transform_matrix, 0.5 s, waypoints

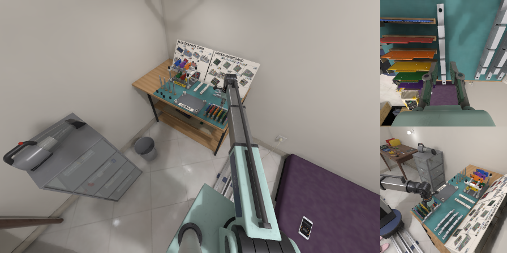R 785 401 79, 0 0 -100, 100 6 0, 28. Base. Camera 15 210 826, 47 32 -82, 56 -83 0
matrix: -0.060 0.998 0.004 0.785 0.998 0.060 -0.002 0.401 -0.002 0.003 -1.000 0.079; gripper: 0.028
base: 0.000 0.000 0.000

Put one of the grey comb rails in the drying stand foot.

matrix: -0.060 0.998 0.003 0.782 0.998 0.060 -0.002 0.401 -0.002 0.003 -1.000 0.029
